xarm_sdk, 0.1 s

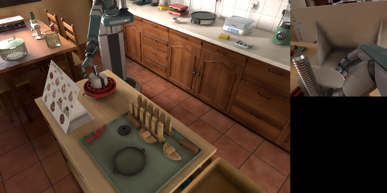R 782 -402 966, 70 18 -69, 25 -97 0, 35, tips 15 21 124, 21 73 125, 4 70 125. Base. Camera 1999 -553 1715, -71 32 -63, 43 90 -2
arm.set_servo_cartesian([782.1, -401.9, 966.0, -179.8, -46.5, 14.2])
arm.set_gripper_position(309)
arm.move_thumb(14.8, 21.4, 124.1)
arm.move_index(20.7, 73.1, 125.4)
arm.move_middle(3.9, 69.6, 125.5)
base.move(0.0, 0.0, 0.0)

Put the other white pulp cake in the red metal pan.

arm.set_servo_cartesian([782.2, -402.0, 961.9, -179.8, -46.7, 14.2])
arm.set_gripper_position(177)
arm.move_thumb(18.0, 48.3, 116.1)
arm.move_index(20.1, 53.3, 120.2)
arm.move_middle(4.1, 58.6, 121.4)
